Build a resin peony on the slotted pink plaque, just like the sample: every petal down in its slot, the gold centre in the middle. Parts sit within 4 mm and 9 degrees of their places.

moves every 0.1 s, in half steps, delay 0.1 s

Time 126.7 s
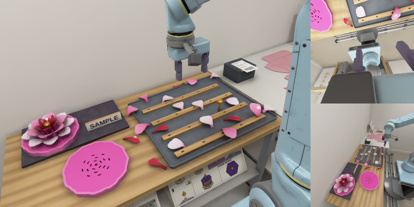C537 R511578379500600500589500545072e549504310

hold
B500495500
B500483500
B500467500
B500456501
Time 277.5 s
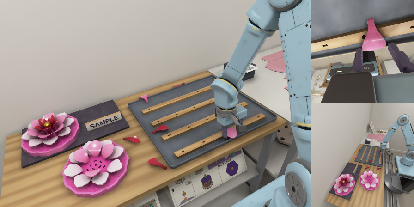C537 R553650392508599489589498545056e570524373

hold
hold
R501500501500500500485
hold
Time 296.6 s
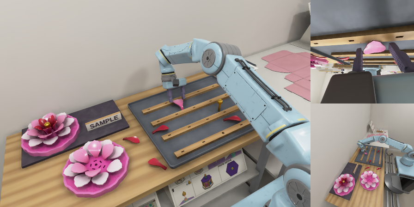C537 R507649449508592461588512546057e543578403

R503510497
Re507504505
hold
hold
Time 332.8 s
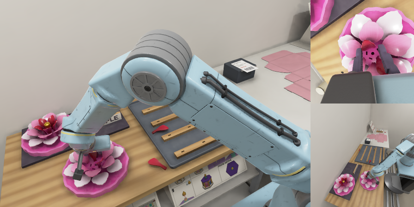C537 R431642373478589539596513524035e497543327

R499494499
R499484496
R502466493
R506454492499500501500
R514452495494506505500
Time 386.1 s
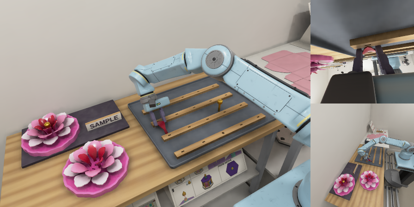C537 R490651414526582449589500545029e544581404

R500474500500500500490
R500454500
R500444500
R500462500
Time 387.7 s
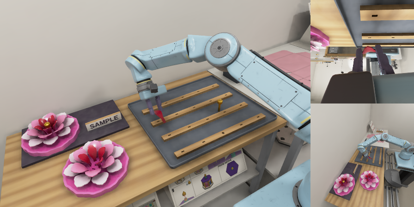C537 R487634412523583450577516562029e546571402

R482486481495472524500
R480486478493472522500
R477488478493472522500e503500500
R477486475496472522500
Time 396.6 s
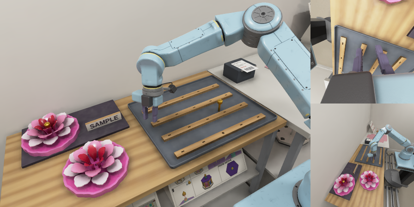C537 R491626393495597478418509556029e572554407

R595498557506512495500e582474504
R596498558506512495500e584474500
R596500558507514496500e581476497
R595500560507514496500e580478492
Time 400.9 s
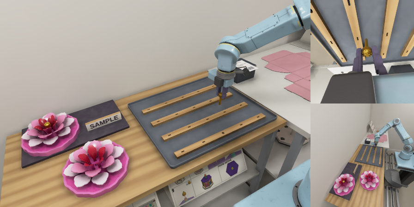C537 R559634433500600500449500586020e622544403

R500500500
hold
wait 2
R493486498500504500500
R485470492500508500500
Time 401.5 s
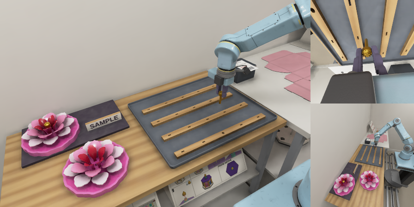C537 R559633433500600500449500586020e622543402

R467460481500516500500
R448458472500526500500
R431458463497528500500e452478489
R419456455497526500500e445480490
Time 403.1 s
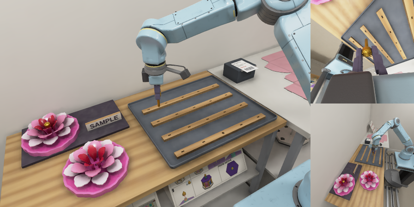C537 R491606397500600499507501600020e570535391

R403506447499518501500
R403510447500520500500e409540472
R403520447500520500500e408548470
R406530450500520500500e411552465
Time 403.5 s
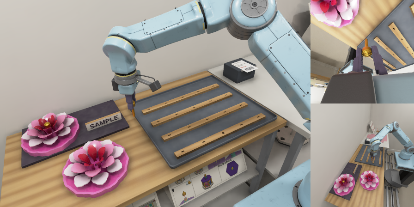C537 R470606385499600498520502598020e550542385

R409540450499522501500e413556461
R416550452500522500500e418562458
R423562457500524500500
R430574461499526501500
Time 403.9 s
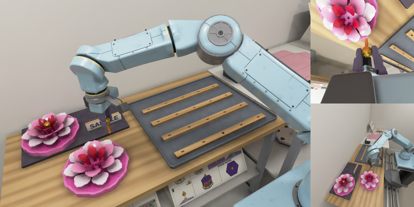C537 R450615375500600498536502593020e531555376

R448576472500524503500
R463572480501522501500
R475560488500516500500
R485548492500508500500
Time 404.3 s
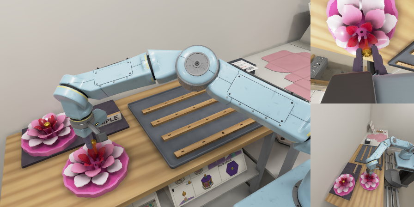C537 R437632367499600498553502584020e517571368

R494530497
R499516499
hold
hold
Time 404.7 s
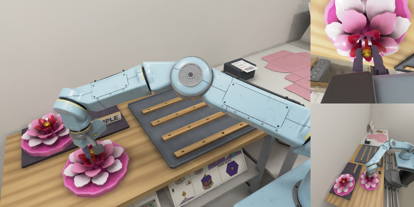C537 R435638367499600498555502583020e516573368

hold
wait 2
R500500500500502500500
hold
hold
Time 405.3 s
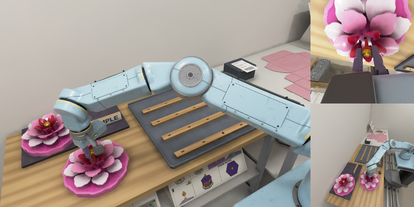C537 R435638367499600498556502583020e516573368

R500502497
R502506496
R502510496
R500510500499500501500
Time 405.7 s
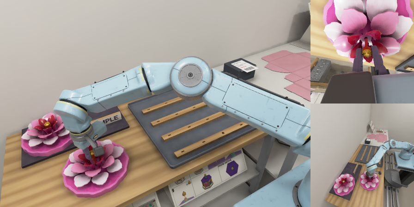C537 R436639366499600498556502583020e516573368

R500510500
R500510500
R500512500
R500514500
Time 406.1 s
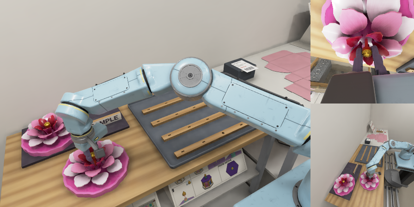C537 R436641366498600498556503583020e516574369

R500510500
hold
hold
hold
R500500500500500500515
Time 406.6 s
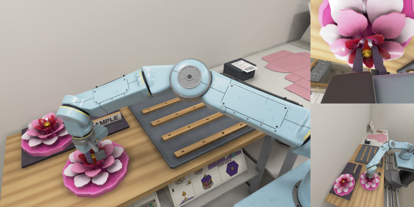C537 R436643366498600498556503583020e516575369

R500500500500500500506
hold
hold
R500496500
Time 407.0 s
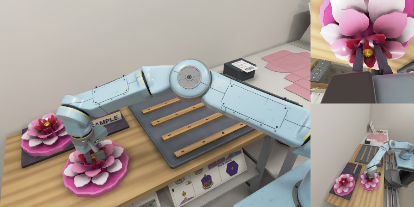C537 R435643366498600497556503583026e516575369

R499490499
R499480499e500496500
R499466499e501490499
R501452499
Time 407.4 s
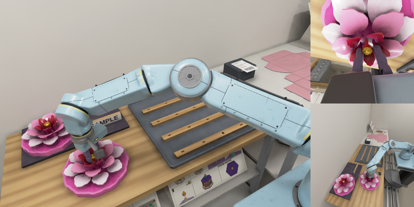C537 R435641366498600497556503583027e516574369

R504438496
R509426489501500499540
R514418482501500499540
R515418475501500499540
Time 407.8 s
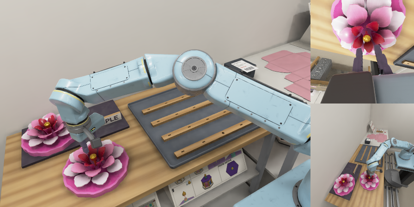C537 R436628365498600498556503583027e518567367

R518420473500500497539
R521430470500498497500
R523444468501498499500e517462489
R517472474501500499500e513476496
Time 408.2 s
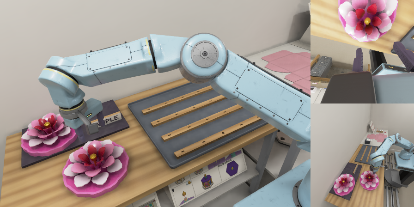C537 R440610359499600499555501583072e522556363

R511506485e506492503
R505522493e501502507
R501520499
R500510500
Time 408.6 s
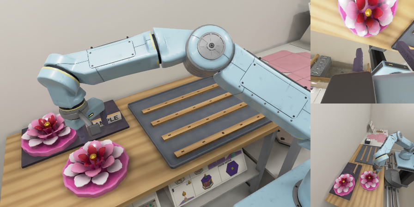C537 R443610355500600499555501583072e524554363

hold
R500500500
hold
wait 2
R501486501501498499487
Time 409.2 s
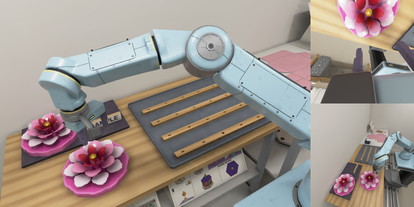C537 R443610355500600499555501583072e524554363

R503472503501492499500
R504474504502484496500
R507486510502476493500
R509502513503470492500
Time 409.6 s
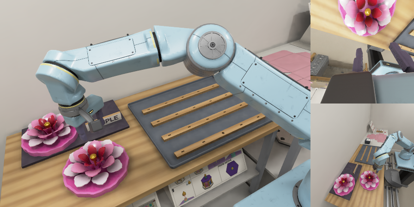C537 R444606356502600501548498588059e523553361

R513510515503468492500
R513520515500468492500
R515528519500468492500
R516536523502466490500
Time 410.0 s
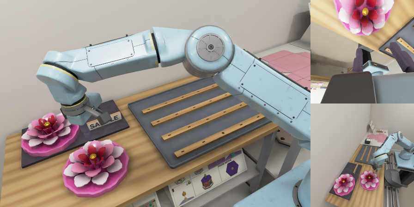C537 R446608359508600503528495596059e523553362

R517542522501464489500
R516546521499466490500
R517548522499468490500e499520523
R519546521498466489500e499522523
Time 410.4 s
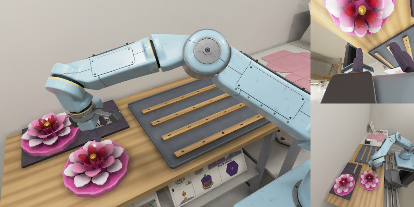C537 R450617363514599506502494600059e523556365

R518546519498466489500
R516542518498468489500
R515538516498470489500
R512534513498472491500
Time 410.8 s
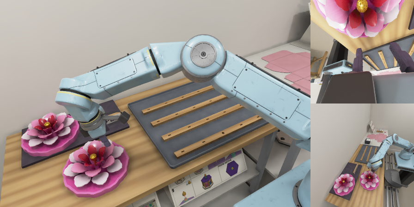C537 R453627368521597508476497597059e522561369

R511532509496476493500
R511530509497484494500
R510532508499490496500
R508524503
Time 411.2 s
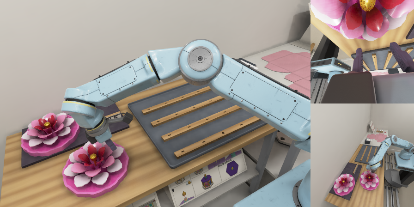C537 R456635370525596510459501591059e521564371

R504514502
hold
hold
hold
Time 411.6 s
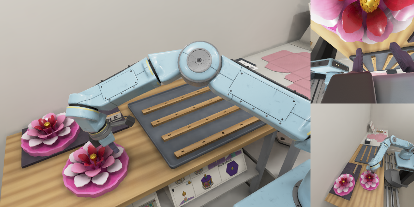C537 R457638371526596510458502591059e521565371

hold
hold
R506516500
R510530502
R508534503
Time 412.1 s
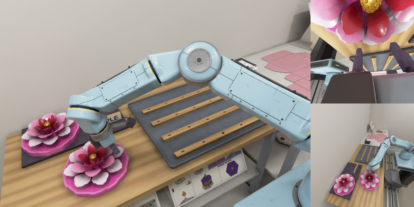C537 R458640371526596510458501591059e522565372

R507530505501500501500e502514514
R506526503e501514513
R506518503e500510508
R501508501
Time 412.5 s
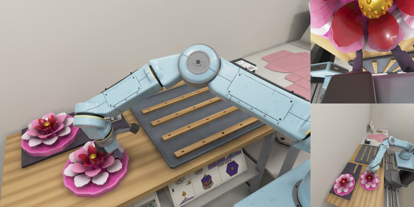C537 R459646372525596511458501591059e522568375

R500504503
R500502503500500500485
hold
hold
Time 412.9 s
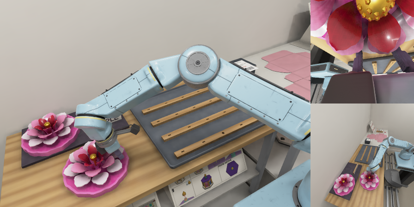C537 R459647372525596511458501591055e522569375

hold
R500500497501500499500
R500498497503500494500
R500496497505500490490
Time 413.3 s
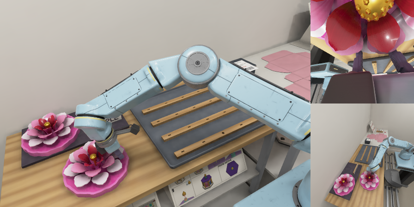C537 R459647372526596512458500591052e522569375

R499496496506500489500
R500498497505500490500
R500502497
R500504497
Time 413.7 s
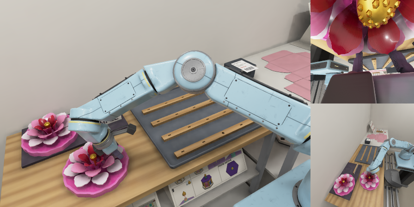C537 R459646372532593516458499591051e519570370

R500506497
R500508497
hold
hold
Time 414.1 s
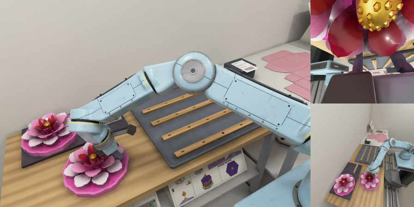C537 R459647372532593516459499591051e518570370

hold
R500504500
hold
R500504500
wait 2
R500504500499500499515
R500504500499500499506
